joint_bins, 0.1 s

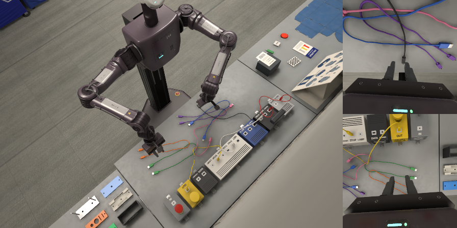R joints 125 71 -128 99 -70 4 -64, 516 -412 212, 25 0 -97, 0 -100 0, 30. L joints 84 11 -104 81 -82 11 -28, 414 31 71, -28 5 -96, -13 -99 -1, 26. Torso joints 760. Base. Camera 946 -539 1438, -40 24 -88, 67 74 -10

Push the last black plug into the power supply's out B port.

128 128 128 128 128 128 128 68 130 123 121 124 131 139 129 60 128 128 128 128
